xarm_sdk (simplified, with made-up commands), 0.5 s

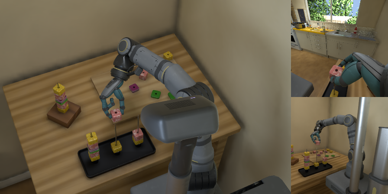R 335 167 236, -64 1 -77, 1 100 0, 17, tips 13 18 105, 13 58 105, 5 38 53. Base. Camera -440 434 1368, 56 -27 -79, -41 -91 2
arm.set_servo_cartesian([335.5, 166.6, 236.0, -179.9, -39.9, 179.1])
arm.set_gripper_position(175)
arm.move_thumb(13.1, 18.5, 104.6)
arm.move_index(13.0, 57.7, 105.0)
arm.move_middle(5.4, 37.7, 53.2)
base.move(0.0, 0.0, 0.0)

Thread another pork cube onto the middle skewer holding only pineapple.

arm.set_servo_cartesian([328.4, 175.2, 234.5, -180.0, -39.9, 179.8])
arm.set_gripper_position(14)
arm.move_thumb(13.9, 26.7, 103.3)
arm.move_index(13.8, 50.0, 103.1)
arm.move_middle(5.5, 37.2, 53.8)
base.move(-0.1, 0.0, 0.0)
